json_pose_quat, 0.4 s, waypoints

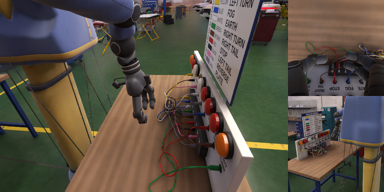R 544 -350 177, 23 0 -97, 6 100 1, 45, tips 0 -35 159, 15 33 160, -15 33 160. Base. Camera 624 -799 538, -16 83 -53, 99 16 -6
{"arm": {"position": [0.544, -0.350, 0.177], "rotation": [0.117, 0.030, 0.993, 0.002], "gripper": 0.045, "thumb": [0.000, -0.035, 0.159], "index": [0.015, 0.033, 0.160], "middle": [-0.015, 0.033, 0.160]}, "base": [0.000, 0.000, 0.000]}

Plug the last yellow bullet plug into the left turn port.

{"arm": {"position": [0.531, -0.461, 0.177], "rotation": [0.117, 0.031, 0.993, 0.000], "thumb": [0.000, -0.034, 0.159]}}
